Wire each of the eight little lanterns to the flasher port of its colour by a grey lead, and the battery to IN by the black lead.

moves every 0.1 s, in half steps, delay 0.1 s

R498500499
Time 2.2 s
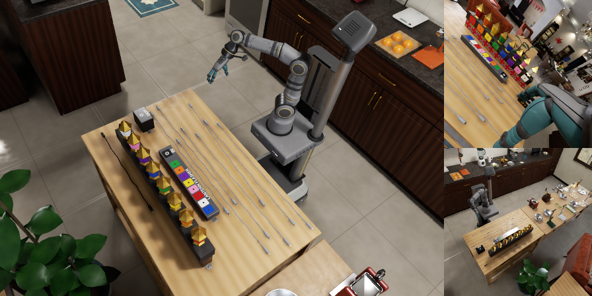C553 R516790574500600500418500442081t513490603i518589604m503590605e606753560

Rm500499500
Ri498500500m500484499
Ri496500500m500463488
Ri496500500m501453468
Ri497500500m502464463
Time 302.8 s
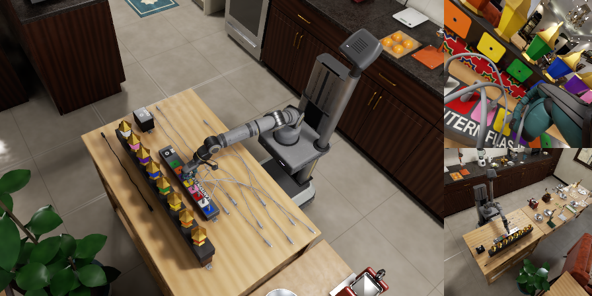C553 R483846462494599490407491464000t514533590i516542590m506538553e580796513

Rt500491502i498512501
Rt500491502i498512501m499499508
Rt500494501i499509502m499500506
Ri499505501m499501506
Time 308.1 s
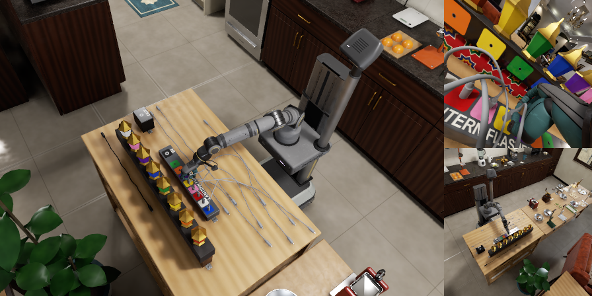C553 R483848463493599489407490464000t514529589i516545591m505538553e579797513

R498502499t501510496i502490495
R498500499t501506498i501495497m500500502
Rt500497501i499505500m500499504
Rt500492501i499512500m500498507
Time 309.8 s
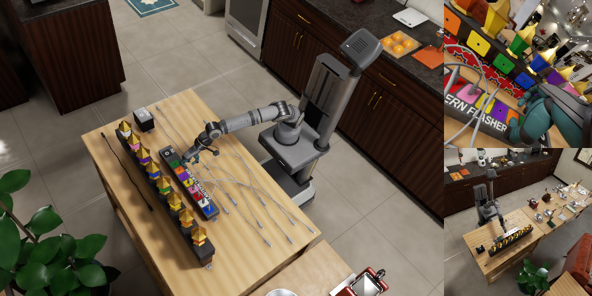C553 R485837478494599492407491463015t514521590i515559592m505536562e585786521

R533500628534488508500
R532506629536488509500
R532506629536488509500
R532508629536488509500
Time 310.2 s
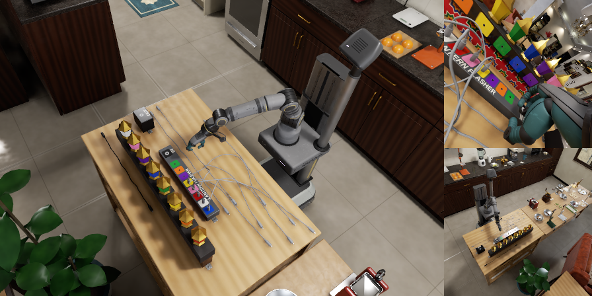C553 R490835500488599509410493456015t514521590i515559592m505536562e593777530

R532508629536488509500
R532508629536488509500
R532506629536488509500
R532508629536488509500
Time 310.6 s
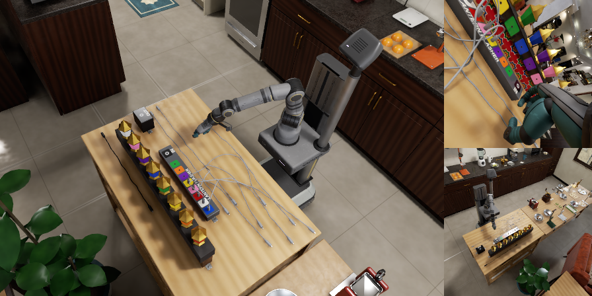C553 R495836519482595526414497450015t514521590i515559592m505536562e600771540

R533512628536488509500
R531520624535488510500
R524536614533488510500
R516552599531488509500
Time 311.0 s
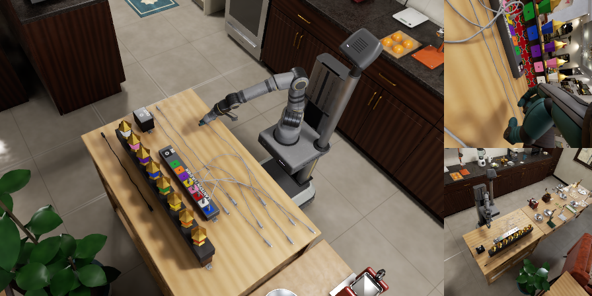C553 R501837545474586544418504443015t514521590i515559592m505536562e606769556

R507570577526492506500
R500580554520494505500
R497574534512496503500
R495560520508496502500
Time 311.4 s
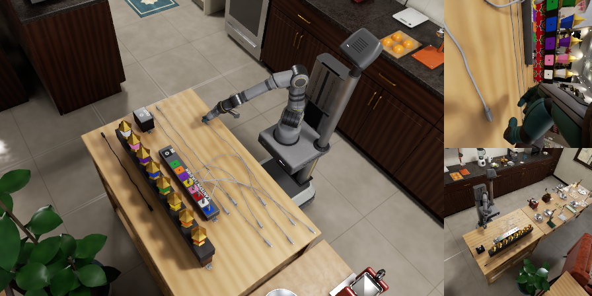C553 R503847560467576556421510440015t514521590i515559592m505536562e606769556

R496534509
hold
hold
hold
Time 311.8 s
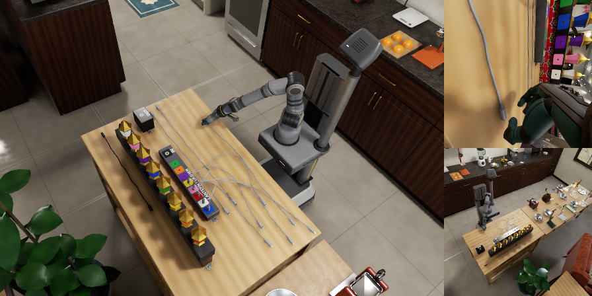C553 R503855562465574558422511439015t514521590i515559592m505536562e601770547

hold
hold
R498500499
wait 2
R496508503
R492520507t500502499i500497499m500500499
R490532511t500501500i500499500m500500501e469512472
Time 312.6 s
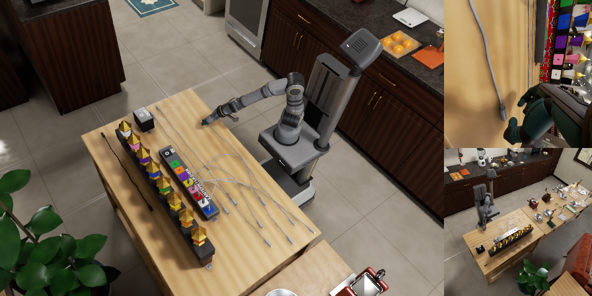C553 R502856562465574558422511439014t514521590i515559592m505536562e601770546

R489540513500498500500t500503499i500497499m500500499
R493538510t500500501i500500501m500500501
R496530507
R499518502
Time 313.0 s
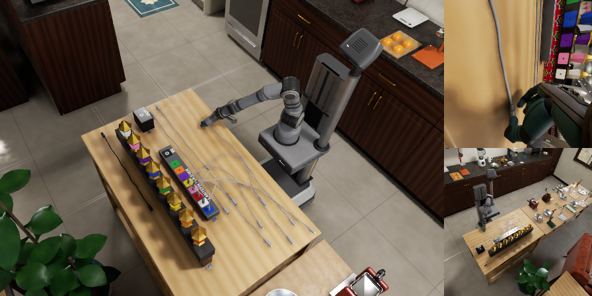C553 R501862564465574557422511438012t514522590i515557591m505536562e596772541

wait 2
Ri500501500
Rt500503499i500497500
Rt500505499i500495500
hold
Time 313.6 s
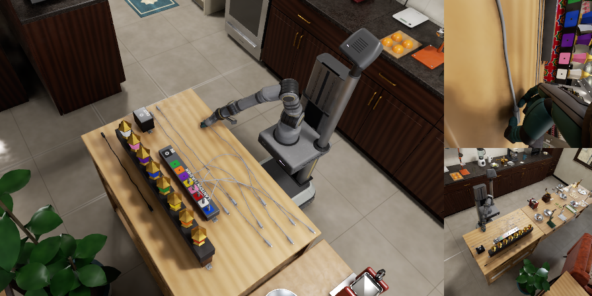C553 R501863564464574557422511438012t514522591i514557591m505536563e594773539

Rt500503500i500495500
Ri500495500
Rt500501500
Rt500502500i500496500
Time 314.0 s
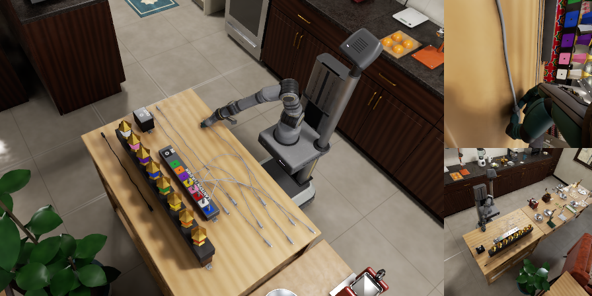C553 R501863564464574557422511438005t514526590i515552591m505536563e594773539

Rt500502500i500496500
Rt500498500i500500501
Rt501501499i501497499m500500499
Rt501505497i501495497m500500497
Rt501508496i501493496
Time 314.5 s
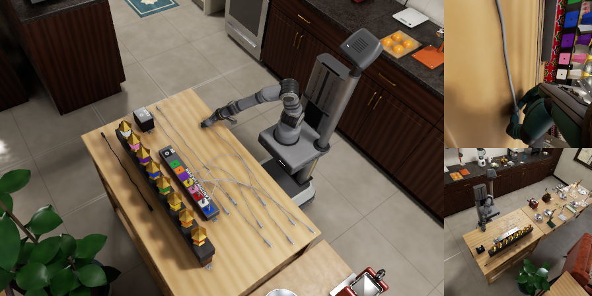C553 R501863564464574557422511438004t514526591i515550592m505536563e594773539

Rm500500497
Rt501507497i502492497m500500497
R499502502
Rm500500497
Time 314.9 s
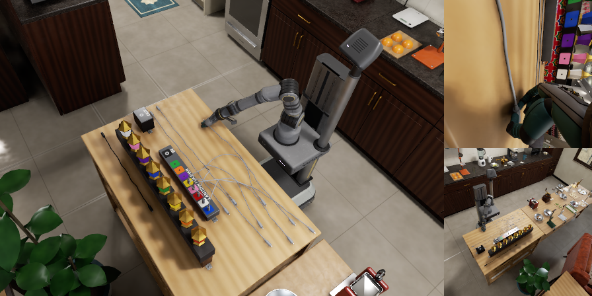C553 R501863564464574557422511438003t515528590i515549591m505537559e594773539

Rt501508497
hold
R502504501m500500498
R502492501
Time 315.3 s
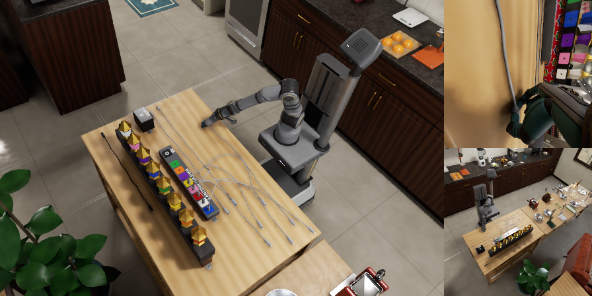C553 R501863564464574557422510438002t515528590i517549591m505537556e594773539

R502482501t501509496i501491496m500500498
R499472497499500497500
R498468495497500496500t501506498i500493497m500501498
R497470492495502496500t501504499i499496498e519486565
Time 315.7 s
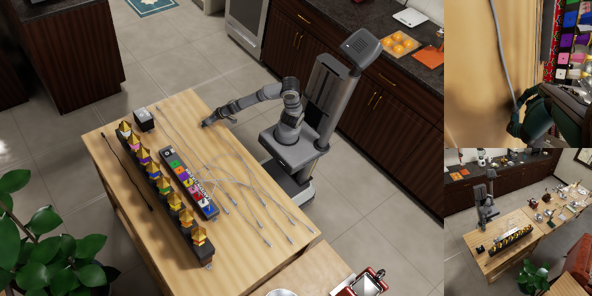C553 R501861564465574557422511438002t515528590i518549592m505537554e596772542

R495464493495502497500e521490562
R495462493e520492550
R495454491495502497500m500500501e523494536
R495442487491502496500e525494521
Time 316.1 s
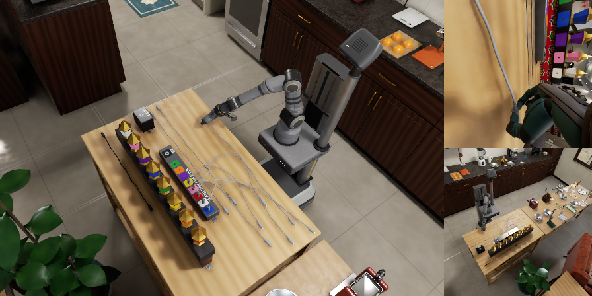C553 R500856563467576556422511439003t515527591i516549592m505538553e599770552

R494430479487502494500
R492418471485500490500
R489406459479500488500
R483400447472502484500
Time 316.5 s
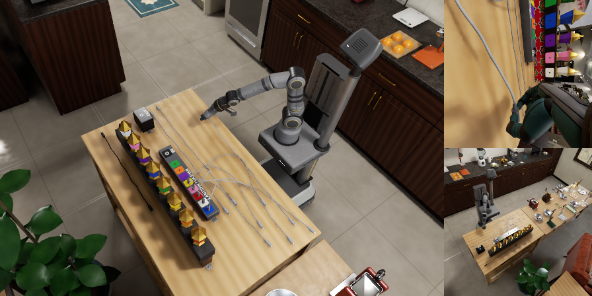C553 R500846561470580552421510439003t515527591i516549592m505538553e604769555

R482410433465504481500
R479432425462506477500
R477462420460506476500
R475486419460508476500
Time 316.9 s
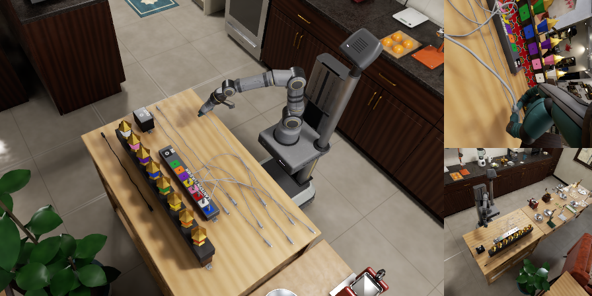C553 R498831551478590539421507439003t515527591i516549592m505538554e602769555

R474502416460506478500
R475510414460506478500t500505497i500495497
R475512414460506478500t500506497i500494497
R475512414460506476500t501507497i501493496m500500499
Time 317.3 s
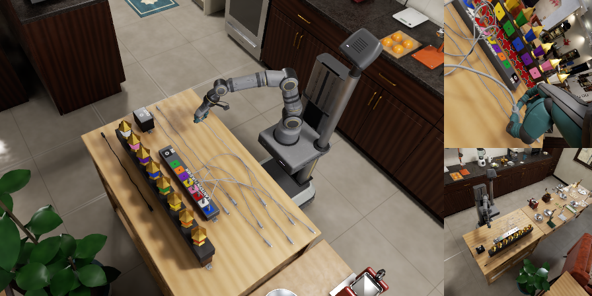C553 R494828535494599515420504441003t515527591i516549592m505538554e593772555

R475512414460506476500t501508496
R475512414460506476500t501509496i501492495
R476514417460506478500t501510496i501491495
R476514417460508478500
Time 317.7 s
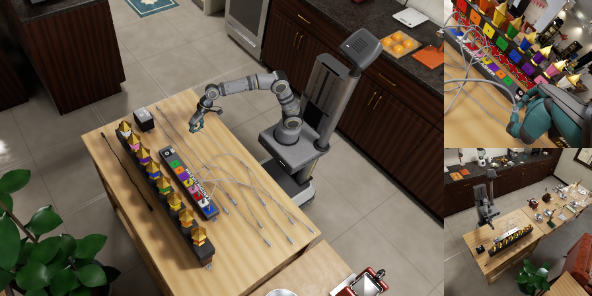C553 R491830521507600495418502443003t515527591i516549592m505538553e583776554

R477514415460508478500t501510495
R475514414458508477500e444542501
R475514414458506477500
R474516416458506477500
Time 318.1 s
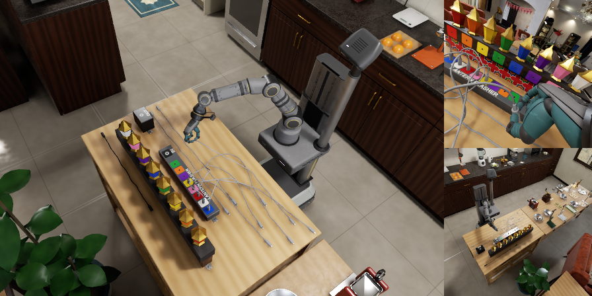C553 R487832506519594471416501446003t515527591i515549592m505538553e574782553

R477514415460506476500
R477518415462506477500
R478526413465506481500
R476536417469506482500
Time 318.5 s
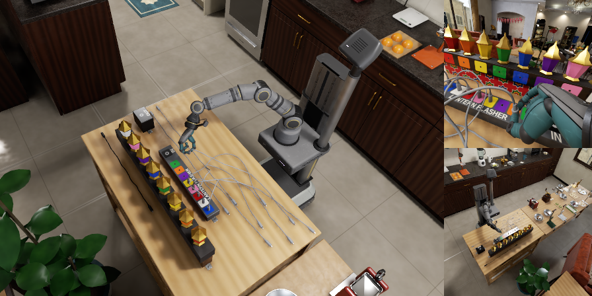C553 R483835489531579447414500449003t515527591i515549592m505538553e564791552

R476542421475504488500
R478542431482504491500
R482538446489502495500t501509496
R487530463t501507497i502493496
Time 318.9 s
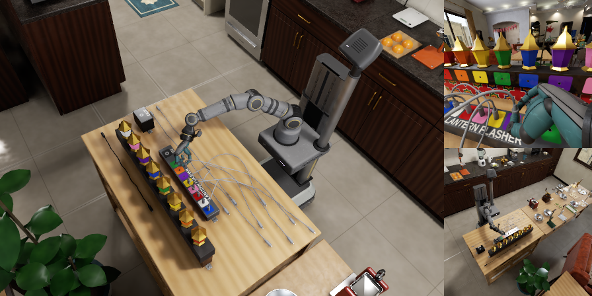C553 R479841475536567435413500451003t515527591i515549592m505538553e557802548

R492522476t500504498i501496498
hold
R498506495
Rm500500501
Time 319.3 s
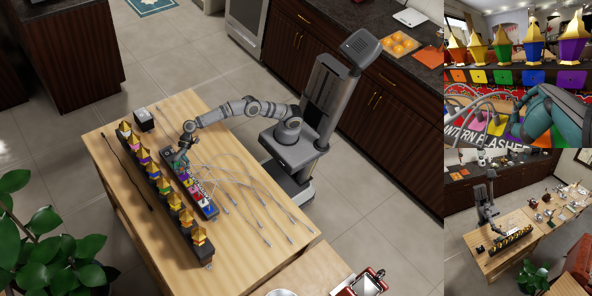C553 R478845470537565433412500452003t515527591i516549592m505538553e555807544

hold
hold
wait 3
R501498503
hold
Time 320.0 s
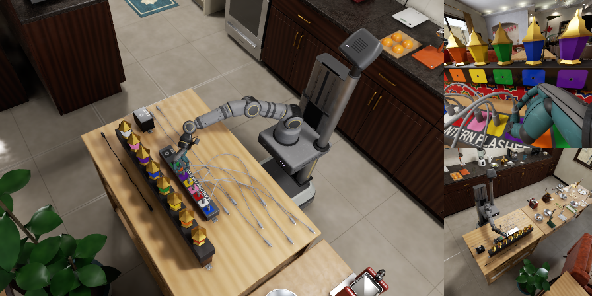C553 R477846469537565433412500452003t515527591i516549592m505538554e555808544

hold
hold
R500504500497500496500
R503508499496500494500
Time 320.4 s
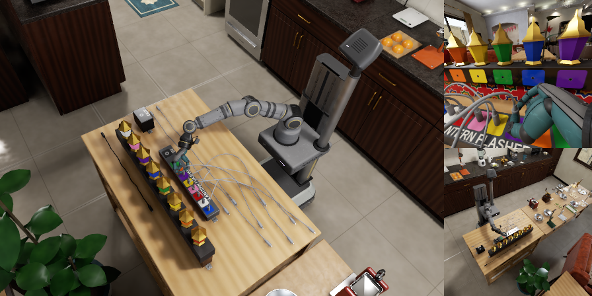C553 R478846470537565433412500452003t515527591i516549592m505538554e555807544

R503514499
R503514499497500496500
R500514500
R500510500
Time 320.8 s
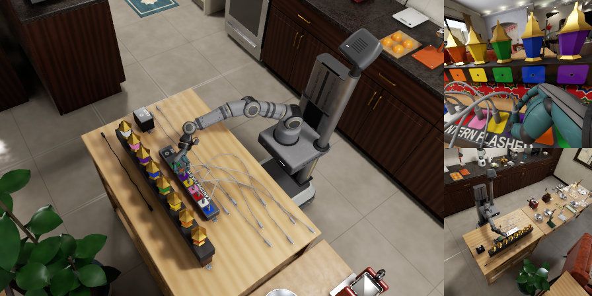C553 R478847470538563432412502452003t515527591i516549592m505538554e554808545

R500506500
R500504500
hold
Rt501505498i501495497
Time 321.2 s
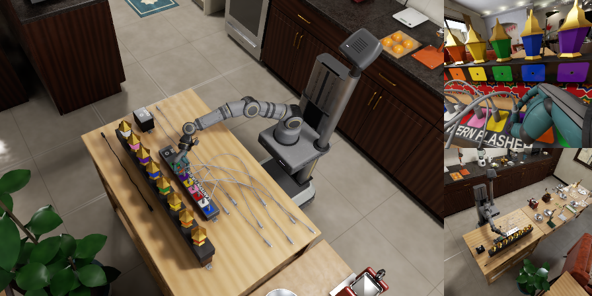C553 R478849470538562432412502452003t515527591i516549592m505538554e554809545

Rt501506497i501494496m500500499
Rt500509496i501492495
R500502500506500505500t501514493i502487492m500500501
R500502500513502509500t502518490i504484489m500500501
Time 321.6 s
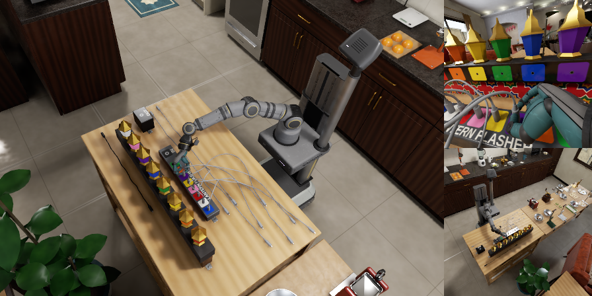C553 R478849470538562432412502452003t515527590i515549591m505538553e554809545

R501502498524502519500
R501502498531502522500t502519490i503483489m500500499
R502504501536502527500
R502504501538502527500t501519489
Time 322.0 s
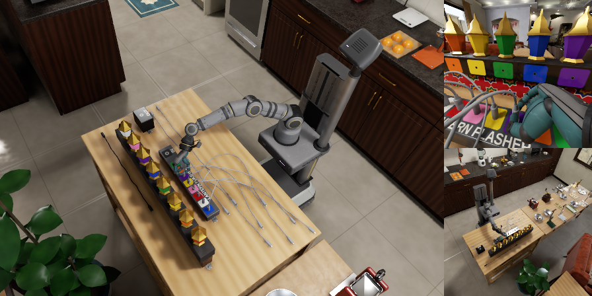C553 R478849469531575441412499453003t516528591i515549592m505538553e556805543

R502504501538504527500
R500504500538504527500
R500506500538504527500
R500506500538502527500
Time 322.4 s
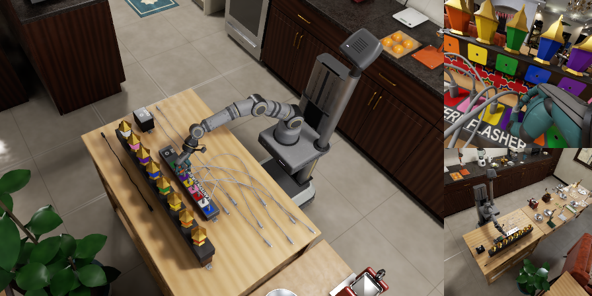C553 R478850470517589459411495454003t516528591i515548592m505537553e561799538

R501508498538502527500
R501506498538502527500
R501506498533502523500
R501504498526502519500
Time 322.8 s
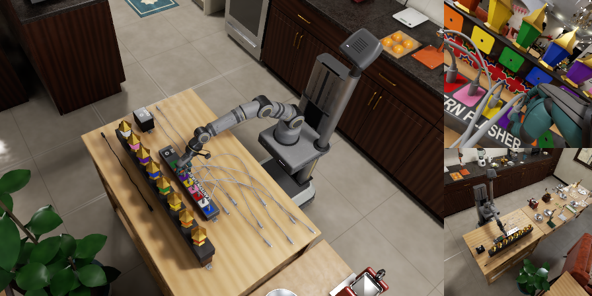C553 R477851471501598479412491453002t515528590i515548592m505537553e566795532

R499504497517502511500
hold
hold
hold
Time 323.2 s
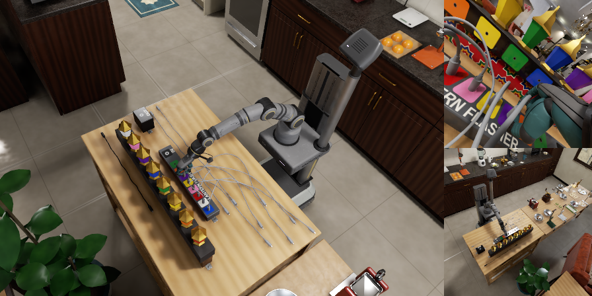C553 R477851471495599488412490453002t515528590i515548592m505537553e569794528

hold
R498508499
R498510499
hold
R498512499
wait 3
R497508501
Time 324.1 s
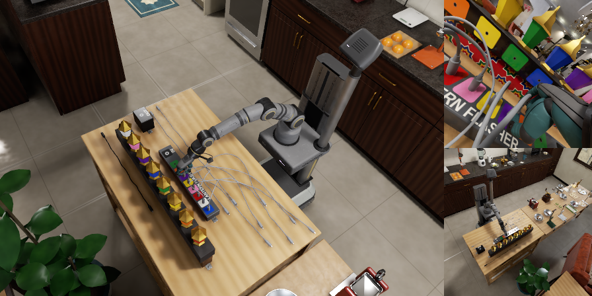C553 R477851471494599488412489453002t515528590i515548592m505537553e569794528

R496506503t501513493i503487492
Rt500505498i501495498
R496504503500500500500t500499500i500501500
R497504501t500498500
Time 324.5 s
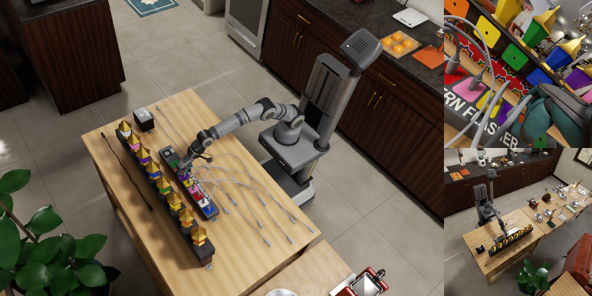C553 R477851471495599489412490453002t515528590i515548592m505537553e569794528

Rt500498500i500503500
Rt500497500i500503500
Rt500497500
hold
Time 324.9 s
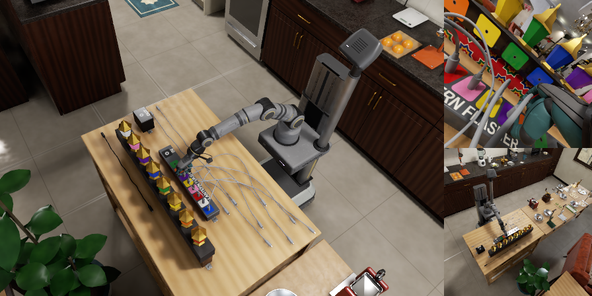C553 R477851471494599489412490453006t515526590i515551592m505537553e569794528

R500498500t500499500i499502500m500499504
R500490500t500501500m500499506
R501480498499500502500m500499507
R502470496i500501500m500500505
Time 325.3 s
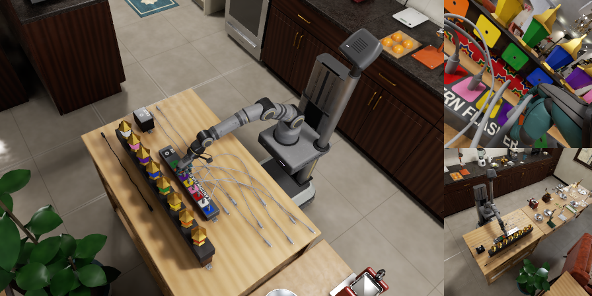C553 R477851471494599489412490453008t514524590i515553592m505536556e569794528

R504470497498500504500m500500504
R503478499m500500502
hold
hold
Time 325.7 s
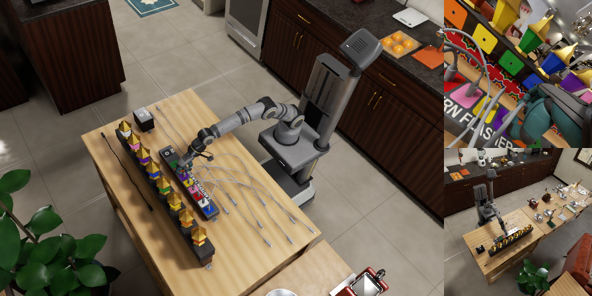C553 R477846471493599488412488453007t514525590i515554592m505536562e570792528

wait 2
R500498500m500501501
R500496500t500502500i500497500
Rt500504500i500495500
hold
Rt500503500i501495500
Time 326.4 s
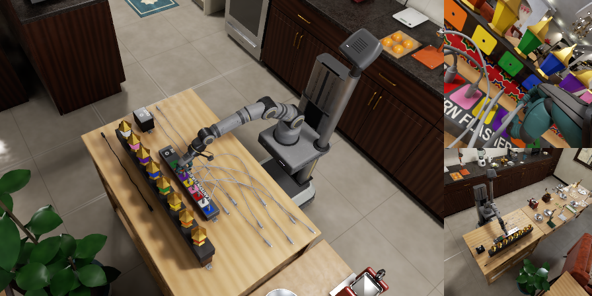C553 R477846470493599488412488453004t515527590i515551592m505537562e571792528

Ri501495500
Rt500502500i501495500
R500500500t500503500i500495499
Rt500501500
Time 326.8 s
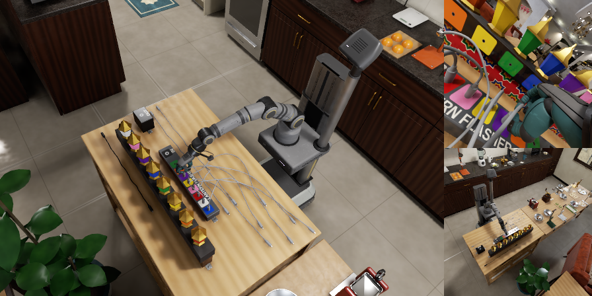C553 R477846470493599488412488453000t515530591i516545592m505537563e571792528

Rt500502499i500497498m500500499
Rt501505498i501494497m500500497
Rt501507496i502492495
R500502500m500500497
R500506500m500500497
R500508500
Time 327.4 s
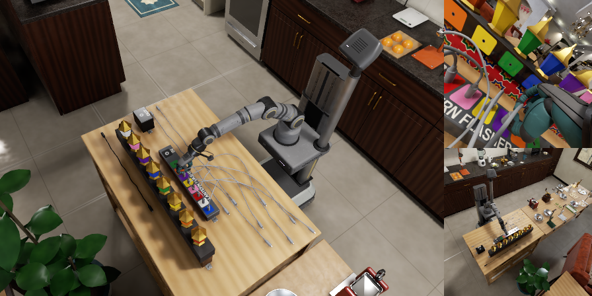C553 R477846470493599488412488453000t515530590i518545592m505537560e571792528

R500510500i499493496m500500497
hold
hold
Rm500500498
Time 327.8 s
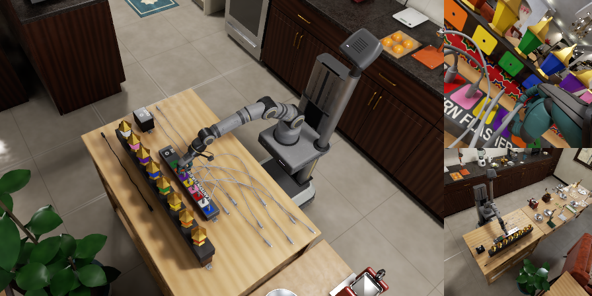C553 R478846470492599487412487453000t514530590i517544592m505537556e571792528

hold
hold
R497508501t502510495i501490494m500501498
R496510503t502511495i501489494
